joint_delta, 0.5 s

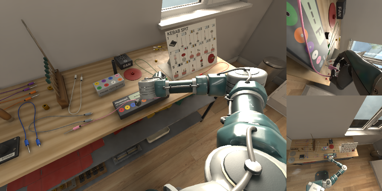R joints 64 64 -88 112 13 -98 45, 499 -409 87, -16 -79 -59, 98 -19 0, 1, tips 18 34 107, 20 56 109, 7 45 63, -10 43 55, -22 42 51. Torso joints 636. Base. Camera 120 -44 594, 56 -33 -76, -51 -86 0

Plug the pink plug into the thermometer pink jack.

R496494499495493499505499t501508496i501492496m500500500r500500500l501499501 B500500500
